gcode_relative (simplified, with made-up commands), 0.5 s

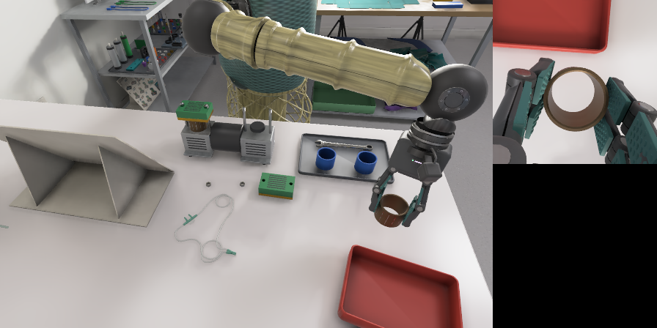R 959 -96 133, 16 -22 -96, -80 -61 0, 51. Base. Camera 1201 -449 603, -69 17 -71, 29 96 -5

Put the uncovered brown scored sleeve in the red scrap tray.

G91 G1 X54.2 Y-37.2 Z-22.0 A0.0 B0.0 C11.3 S40.9
